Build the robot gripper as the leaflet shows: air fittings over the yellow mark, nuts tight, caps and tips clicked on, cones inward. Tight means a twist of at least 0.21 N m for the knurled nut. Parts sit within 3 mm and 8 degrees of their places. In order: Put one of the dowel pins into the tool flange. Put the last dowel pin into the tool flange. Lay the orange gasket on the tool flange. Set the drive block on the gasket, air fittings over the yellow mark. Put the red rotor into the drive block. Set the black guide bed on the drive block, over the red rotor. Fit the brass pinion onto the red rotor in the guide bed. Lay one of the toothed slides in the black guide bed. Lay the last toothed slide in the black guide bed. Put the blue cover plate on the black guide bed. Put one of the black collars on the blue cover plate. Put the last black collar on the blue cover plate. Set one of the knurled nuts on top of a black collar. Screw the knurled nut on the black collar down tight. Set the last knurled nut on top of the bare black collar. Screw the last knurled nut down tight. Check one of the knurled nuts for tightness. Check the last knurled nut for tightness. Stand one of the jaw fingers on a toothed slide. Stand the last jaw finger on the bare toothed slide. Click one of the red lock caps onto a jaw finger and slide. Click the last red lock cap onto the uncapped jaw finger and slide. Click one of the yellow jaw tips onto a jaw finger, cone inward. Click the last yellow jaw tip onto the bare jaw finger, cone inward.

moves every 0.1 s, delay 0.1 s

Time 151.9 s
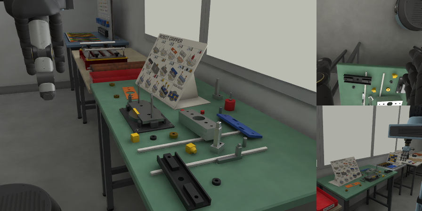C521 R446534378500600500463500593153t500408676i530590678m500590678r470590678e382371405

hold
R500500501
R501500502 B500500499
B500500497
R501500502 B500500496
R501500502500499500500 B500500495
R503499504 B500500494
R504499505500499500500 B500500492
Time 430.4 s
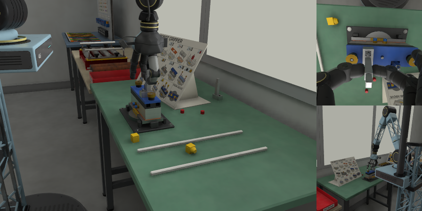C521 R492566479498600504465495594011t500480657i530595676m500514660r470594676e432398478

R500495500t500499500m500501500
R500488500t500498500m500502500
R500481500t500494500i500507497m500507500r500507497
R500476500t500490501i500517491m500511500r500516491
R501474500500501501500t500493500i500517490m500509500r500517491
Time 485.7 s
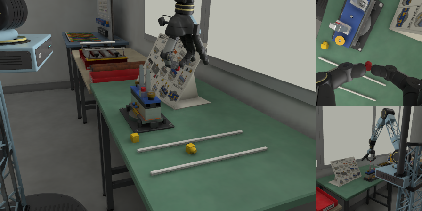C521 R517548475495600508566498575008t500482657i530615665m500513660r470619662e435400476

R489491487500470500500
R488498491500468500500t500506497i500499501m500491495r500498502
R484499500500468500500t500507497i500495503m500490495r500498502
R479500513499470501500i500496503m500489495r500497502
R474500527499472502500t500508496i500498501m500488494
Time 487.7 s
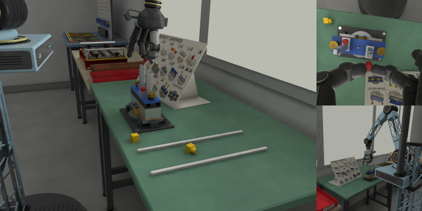C521 R489549498488599495458499591008t500483658i530595676m500513661r470596676e423393481

R500515501504500493500
R501523501503500494500
R500529500
R499529500
R499527500
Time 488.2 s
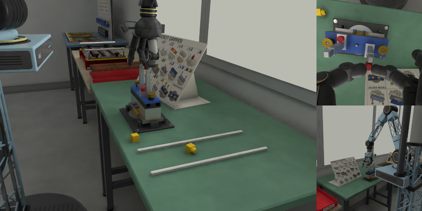C521 R490560499496600499458499591008t500483658i530595676m500513661r470595676e429396481

R499521500
R499514500
R500506500
hold
hold
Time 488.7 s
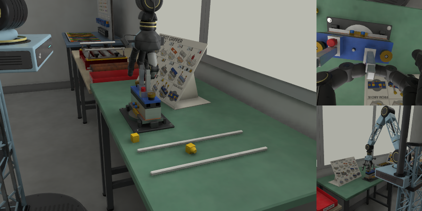C521 R489568499496600499458499591008t500483658i530595676m500513661r470595676e434399481

R500500500
R500501500
R499502500499500501500
R499503501
R500504501
R500505500
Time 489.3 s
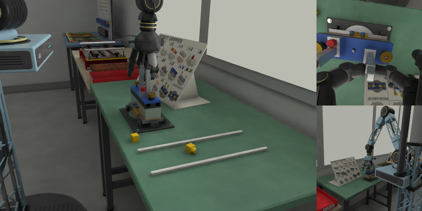C521 R489569499496600499458499591008t500483658i530595676m500513661r470595676e435400482

R500504499
R500499500
hold
hold
hold
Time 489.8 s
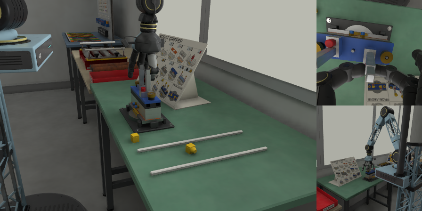C521 R489569499496600499458499591008t500483658i530595676m500514661r470595676e436400482

hold
hold
hold
R500500500500500501500
R501500500
R501500500500500501500
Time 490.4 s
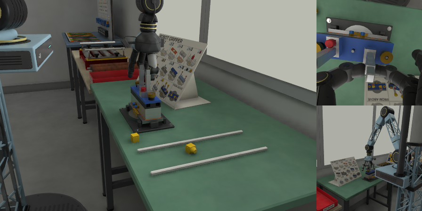C521 R489569499495600499458499591008t500483658i530595676m500514661r470595676e436400482

R500501500
R499502500
R500502500
R500502500
hold
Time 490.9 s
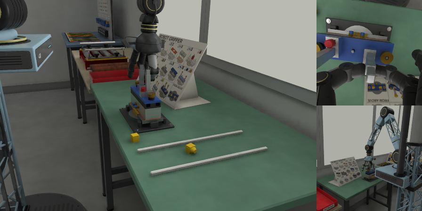C521 R489570499494600499458499591008t500483658i530595676m500514661r470595676e437401482

hold
hold
R500502500499500500500t500515491m500476484
R501503501t500516490m500475483
R501504501m500474483
R500505500i500499500
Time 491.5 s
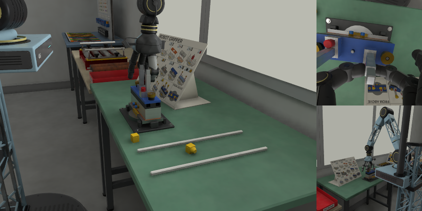C521 R490571499494600498458500591008t500483658i530595676m500513661r470595676e438401483

R500507500
R500508500
R500509500
R500509500
hold
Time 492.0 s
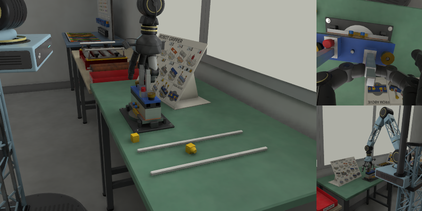C521 R489571499495600498458500591008t500483657i530594676m500514660r470595676e438402483

hold
R500506500
R500503500500500501500
R500501500
R500499500
hold
R500499500
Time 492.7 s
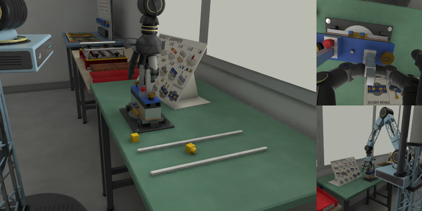C521 R489571499494600498458500591007t500483658i530594676m500513661r470595676e438402483

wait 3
R500500500t500509495m500486492
R500501500t500500499m500499500
Rt500499500m500501500
Rt500499500
R500500500t500499500m500502500
R500499500t500498500i500502499m500502500r500502499
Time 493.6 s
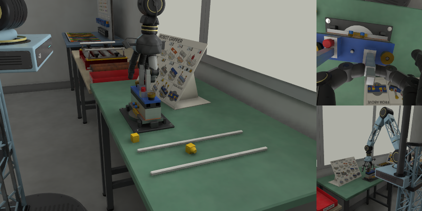C521 R489571499494600498458499591009t500482658i530594676m500514661r470595676e438402483

R500496500t500495500i500506498m500506500r500505497
R500493500t500492500i500517491m500508500r500515492
R500485500t500493500i500520489m500509500r500520488
R500478500i500519488r500519488
R500471500i500513490m500503499r500513491
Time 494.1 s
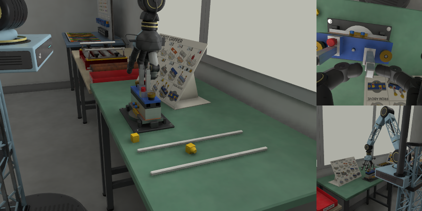C521 R490566499494600498458500591025t500475658i530613666m500523661r470612666e435400482

R502471498500501500500i500508493r500508493
R510479492500505500500i500505496r500504496
R519490486500510499500i500505496r500503497
R529505479500516499500t500501500i500505496
R536515473500520498500r500505496
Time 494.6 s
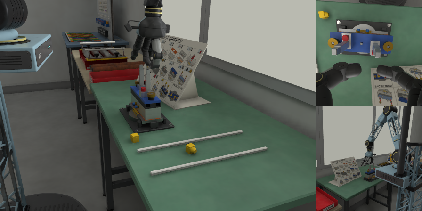C521 R497557494495600498470500595028t500473658i530624658m500524660r470621660e430397480

R539521469500522498500r500505496
R539522467500522498500r500503497
R536522465500523497500r500501499
R534522463500523497500
R529523460500523497500r500503497
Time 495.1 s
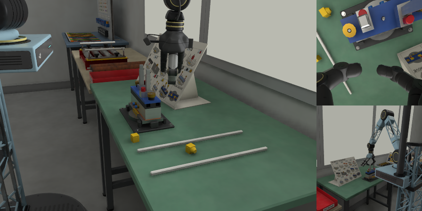C521 R516568476498600500511500599027t500474658i530625657m500524660r470623659e446407474

R524523456500524497500r500502498
R518523454501524497500
R514522452501524497500r500503497e518518481
R509523450501523498500e515517479
R505522450501522498500e513517476
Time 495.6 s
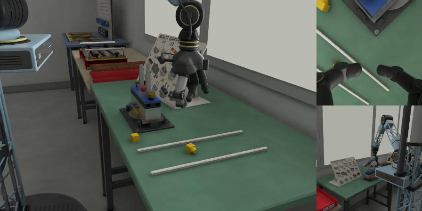C521 R525580452501600502552498586027t500474658i530625657m500524660r470623659e457418465

R502521449502522498500e510517473
R501521450502521498500
R501521457501519498500
R501519466501515498500
R500513480501509499500
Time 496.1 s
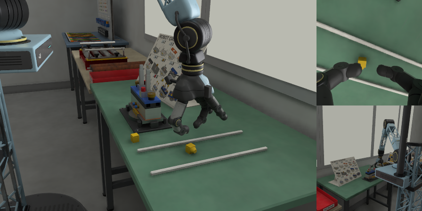C521 R526591429505600504578494562027t500474658i530625657m500524660r470623659e462427451

R500506491
R500503498
hold
hold
hold
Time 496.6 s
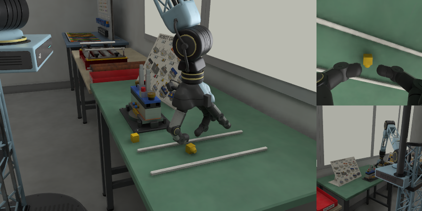C521 R526593426505600504580493560027t500474658i530625657m500524660r470623659e462428449

R499503501
R500507501
R500514500
R500518499
R499515500
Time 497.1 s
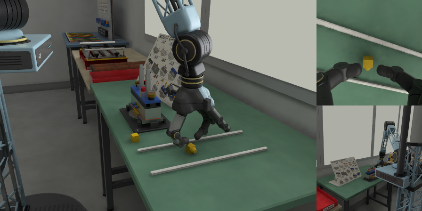C521 R526598426505600504580493560027t500474658i530625657m500524660r470623659e465432448

R500508500
R500502500499500499500
hold
hold
hold
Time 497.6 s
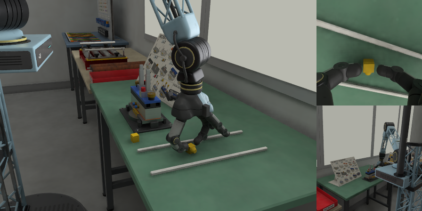C521 R526600426506600504580493560027t500474658i530625657m500524660r470623659e465433448

Rt500503500m500497500r500502498
Rt500505500m500495500
hold
Rt500504500m500495500
Rt500503500m500495500
Rt500498500m500499500
Rt500501498i500497503m500496497r500502499
Ri500495505r500499500
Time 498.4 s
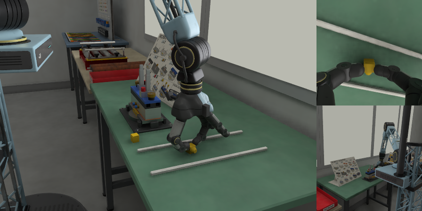C521 R526600426506600504580493560018t500478658i530625657m500519660r470622660e465433448

Rt500504498m500495498r500498501
Rt500503499r500495504
Ri500498502r500495504
Rr500495504
R500499500
